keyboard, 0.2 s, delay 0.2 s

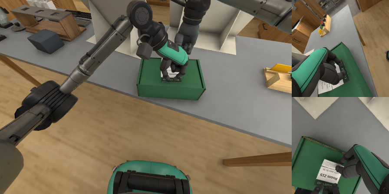R 107 301 363, -26 73 -63, 21 68 70, 0, tips 16 40 124, 17 51 125, 7 45 63, -10 43 56, -22 42 51. L 85 305 277, 1 100 0, -100 1 6, 3, tips 15 -34 122, 16 -60 124, 6 -44 72, -10 -40 64, -21 -39 57. Base. Head 6 42. Camera 399, -2 84 54, 100 3 0

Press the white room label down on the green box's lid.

R> d1 r2 thumb 0 -3 0 index -1 2 0 L> f1 z9 thumb -1 6 1 index -1 -8 2 middle 0 1 5 ring 0 0 4 little -1 1 4
